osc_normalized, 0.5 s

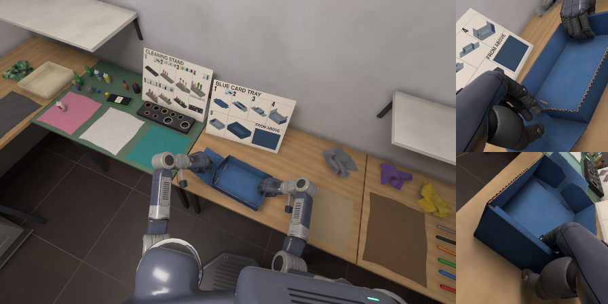R 479 -30 16, 1 5 -100, 21 98 5, 5, tips 17 43 122, 21 62 124, 4 62 124, -13 62 121, -27 61 109. L 490 270 116, 12 -15 -98, -61 77 -19, 9, tips 15 -35 124, 21 -59 125, 4 -59 125, -12 -59 122, -28 -61 109. Base. Camera 96 121 1004, 50 7 -86, 21 -98 5

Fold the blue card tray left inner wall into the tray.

[0.000, 0.000, 0.000, 0.000, 0.000, 0.000, 1.00, 0.000, 0.000, 0.000, 0.000, 0.000, 0.000, 0.000, 0.000, 0.000, 0.000, 0.000, 0.000, 0.000, 0.000, 0.000, 0.206, 0.544, -0.151, -0.022, -0.018, -0.213, 0.80, 0.000, 0.000, 0.000, 0.000, 0.000, 0.000, 0.000, 0.000, 0.000, 0.000, 0.000, 0.000, 0.000, 0.000, 0.000, 0.000, 0.000, 0.000]
